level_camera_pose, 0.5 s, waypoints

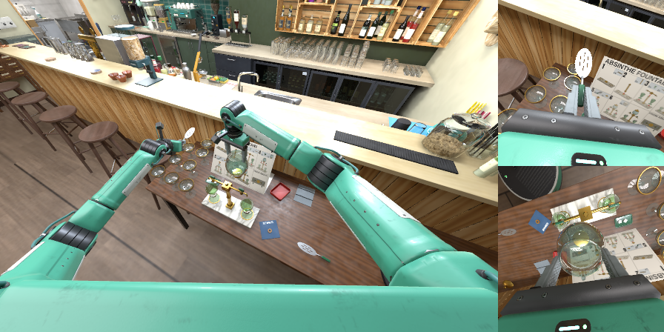R -55 519 527, 0 100 0, -83 0 55, 74. L -349 563 669, 16 52 84, 98 0 -18, 11. Base. Camera 930, 0 75 67, 100 0 0
R486630382500600500417500555074 L413641417516552584598500482011 B500500500

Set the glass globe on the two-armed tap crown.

R478626383500600500411500546064 L413641417516552584598500481000
